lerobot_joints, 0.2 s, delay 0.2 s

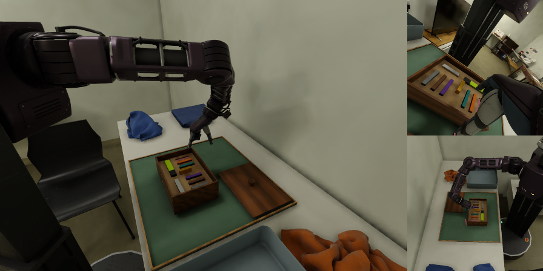R joints 86 63 -124 77 131 -75 -124, 363 -349 158, -8 -5 -100, -54 84 0, 56, tips 12 -8 104, 13 85 105, 5 36 62, -8 34 55, -18 33 50. Torso joints 787. Base. Camera -273 -538 573, 84 23 -49, 25 -97 -3
{"j1.pos": 85.8, "j2.pos": 63.5, "j3.pos": -124.0, "j4.pos": 77.3, "j5.pos": 131.0, "j6.pos": -75.3, "j7.pos": -124.4, "grip.pos": 69, "thumb_x.pos": 12.2, "thumb_y.pos": -7.8, "thumb_z.pos": 103.9, "index_x.pos": 12.6, "index_y.pos": 84.9, "index_z.pos": 105.2, "middle_x.pos": 5.1, "middle_y.pos": 36.4, "middle_z.pos": 62.3, "ring_x.pos": -8.1, "ring_y.pos": 33.9, "ring_z.pos": 55.3, "little_x.pos": -17.7, "little_y.pos": 33.0, "little_z.pos": 50.0, "t1.pos": 787.0, "forward.pos": 0.0, "left.pos": 0.0, "turn_left.pos": 0.0}

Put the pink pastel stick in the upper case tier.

{"j1.pos": 85.2, "j2.pos": 63.2, "j3.pos": -124.3, "j4.pos": 74.1, "j5.pos": 138.1, "j6.pos": -70.0, "j7.pos": -113.2, "grip.pos": 69, "thumb_x.pos": 12.4, "thumb_y.pos": -7.8, "thumb_z.pos": 103.8, "index_x.pos": 12.6, "index_y.pos": 86.8, "index_z.pos": 104.5, "middle_x.pos": 5.1, "middle_y.pos": 36.5, "middle_z.pos": 61.9, "ring_x.pos": -8.2, "ring_y.pos": 33.6, "ring_z.pos": 54.6, "little_x.pos": -17.4, "little_y.pos": 33.0, "little_z.pos": 49.9, "t1.pos": 787.9, "forward.pos": 0.0, "left.pos": -0.2, "turn_left.pos": 0.0}
